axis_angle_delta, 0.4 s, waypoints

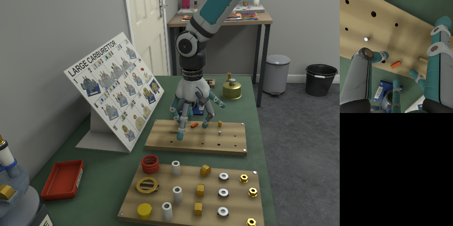R 587 -24 42, 0 0 -100, 97 -26 0, 67, tips 0 -42 146, 109 -35 132, 24 33 147, -25 34 146, -112 -36 130. Base. Camera 298 615 492, 44 -74 -51, -88 -47 -7

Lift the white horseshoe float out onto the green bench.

position: 1.4 -3.2 7.4; rotation: -0.01 0.00 -1.00 24.4; gripper: 6.8; thumb: 0.0 0.0 0.0; index: 0.3 -0.1 -0.3; middle: 0.0 0.0 0.0; ring: 0.0 0.0 0.0; little: -0.1 -0.1 -0.1
base: 0.0 0.0 0.0
